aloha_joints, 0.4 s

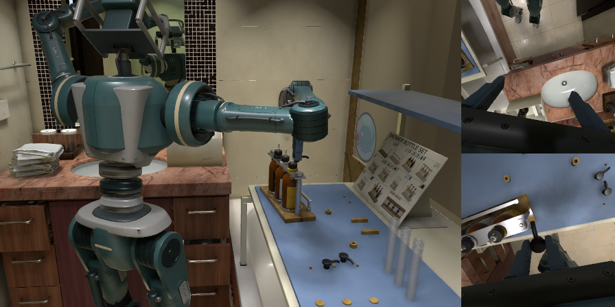R joints 76 97 -68 120 -84 97 83, 314 -437 1109, -1 0 -100, -86 -51 1, 24. L joints -16 142 54 90 143 -109 42, 346 231 1414, 0 0 -100, 0 100 0, 110. Torso joints 494. Base. Camera -854 -758 1462, 87 41 -28, 43 -90 0
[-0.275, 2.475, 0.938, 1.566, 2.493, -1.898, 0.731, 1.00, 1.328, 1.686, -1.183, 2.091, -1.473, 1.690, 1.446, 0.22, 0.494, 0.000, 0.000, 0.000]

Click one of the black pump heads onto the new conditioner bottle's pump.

[-0.275, 2.475, 0.938, 1.566, 2.494, -1.899, 0.731, 1.00, 1.343, 1.397, -1.123, 1.916, -1.533, 1.793, 1.449, 0.14, 0.494, 0.000, 0.000, 0.000]
